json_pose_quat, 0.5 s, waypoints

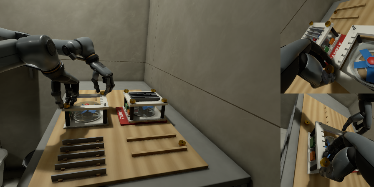R 530 35 936, 1 -2 -100, 50 87 -1, 25, tips 17 26 123, 25 67 124, 6 68 125, -13 40 62. L 670 180 937, -1 2 -100, -87 49 2, 25, tips 17 -26 123, 25 -68 125, 6 -68 125, -13 -40 65. Base. Camera 634 -574 1171, 27 91 -31, 96 -26 7
{"right": {"position": [0.530, 0.035, 0.936], "rotation": [0.008, 0.257, 0.966, -0.008], "gripper": 0.025, "thumb": [0.017, 0.026, 0.123], "index": [0.025, 0.067, 0.124], "middle": [0.006, 0.068, 0.125], "ring": [-0.013, 0.040, 0.062]}, "left": {"position": [0.670, 0.180, 0.937], "rotation": [0.000, -0.504, 0.863, 0.013], "gripper": 0.025, "thumb": [0.017, -0.026, 0.123], "index": [0.025, -0.068, 0.125], "middle": [0.006, -0.068, 0.125], "ring": [-0.013, -0.040, 0.065]}, "base": [0.000, 0.000, 0.000]}

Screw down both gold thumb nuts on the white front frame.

{"right": {"position": [0.532, 0.035, 0.935], "rotation": [0.002, -0.229, 0.973, 0.000], "thumb": [0.017, 0.028, 0.123], "index": [0.025, 0.066, 0.124], "middle": [0.006, 0.066, 0.125], "ring": [-0.013, 0.040, 0.066]}, "left": {"position": [0.672, 0.179, 0.935], "rotation": [0.001, -0.852, 0.523, 0.008], "thumb": [0.017, -0.027, 0.123], "index": [0.025, -0.065, 0.125], "middle": [0.006, -0.065, 0.125], "ring": [-0.013, -0.040, 0.066]}}
